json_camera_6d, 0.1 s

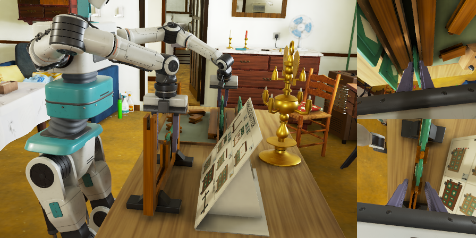R -42 88 1178, -2 96 29, 99 6 -13, 47. L 216 -75 1862, 4 69 72, -99 -5 10, 17. Base. Camera 546, 3 -96 -29
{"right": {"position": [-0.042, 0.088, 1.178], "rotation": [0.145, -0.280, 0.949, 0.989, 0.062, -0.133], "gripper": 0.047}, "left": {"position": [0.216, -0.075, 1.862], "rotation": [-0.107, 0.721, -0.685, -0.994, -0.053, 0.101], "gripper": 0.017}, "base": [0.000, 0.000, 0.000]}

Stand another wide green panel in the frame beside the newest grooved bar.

{"right": {"position": [-0.042, 0.088, 1.178], "rotation": [0.145, -0.280, 0.949, 0.989, 0.062, -0.133], "gripper": 0.047}, "left": {"position": [0.217, -0.089, 1.858], "rotation": [-0.108, 0.721, -0.684, -0.993, -0.053, 0.101], "gripper": 0.000}, "base": [0.000, 0.000, 0.000]}
